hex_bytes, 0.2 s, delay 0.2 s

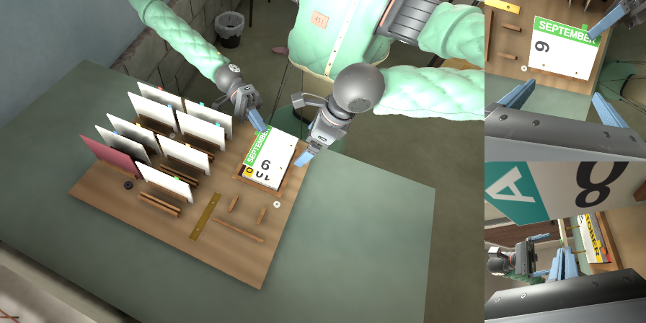R 71 604 485, 46 8 -88, -10 99 4, 3. L 175 551 399, -22 97 10, 41 0 91, 110. Base. Camera 1530, 2 85 53, 100 -2 0

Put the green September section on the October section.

7FE83D801800800800FFF800800800800800800000800800800
